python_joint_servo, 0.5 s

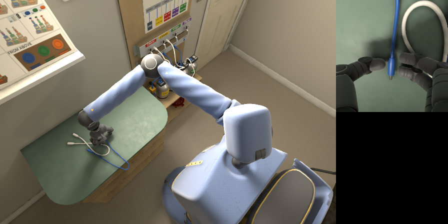R joints 101 -12 -116 80 -65 15 93, 704 300 811, 0 -1 -100, 1 100 -1, 24, tips 0 -24 158, 15 22 160, -15 23 160. Torso joints 642. Base. Camera 146 279 1950, 33 -35 -88, -67 -74 5
arm.servo_j([1.768, -0.210, -2.019, 1.392, -1.129, 0.267, 1.630])
arm.gripper.move(0.024)
arm.move_thumb(0.000, -0.024, 0.158)
arm.move_index(0.015, 0.022, 0.160)
arm.move_middle(-0.015, 0.023, 0.160)
torso.move(0.642)
base.move(0.000, 0.000, 0.000)

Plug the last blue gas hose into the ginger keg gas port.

arm.servo_j([1.760, -0.210, -2.023, 1.389, -1.124, 0.259, 1.628])
arm.gripper.move(0.021)
arm.move_thumb(0.000, -0.022, 0.158)
arm.move_index(0.015, 0.021, 0.160)
arm.move_middle(-0.015, 0.021, 0.159)
